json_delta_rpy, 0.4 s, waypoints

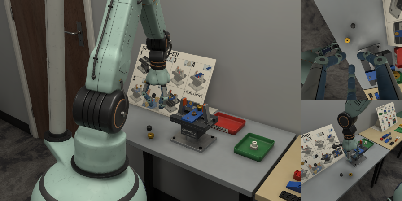R 321 237 941, -5 -1 -100, 82 -57 -3, 32, tips 0 -24 146, 21 12 146, -21 12 146. Base. Camera -366 -781 1562, 48 75 -44, 83 -55 -3

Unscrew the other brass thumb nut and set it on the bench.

{"arm": {"position": {"x": 55.8, "y": -33.8, "z": 48.4}, "rotation": {"roll": -4.6, "pitch": -0.5, "yaw": -48.9}, "thumb": {"thumb_x": 0.0, "thumb_y": 0.5, "thumb_z": 0.0}, "index": {"index_x": -0.6, "index_y": 0.0, "index_z": -0.1}, "middle": {"middle_x": -0.1, "middle_y": 0.0, "middle_z": 0.0}}, "base": {"forward": 0.0, "left": -0.1, "turn_left": 0.0}}
